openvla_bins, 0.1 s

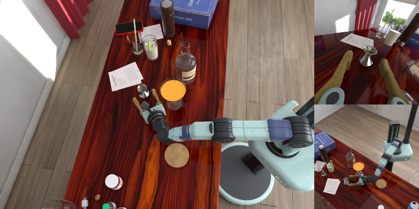R -51 -31 999, -37 -66 66, 90 -43 9, 71. Camera 923, -11 -42 -90

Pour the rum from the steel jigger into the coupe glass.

127 126 132 128 127 125 181
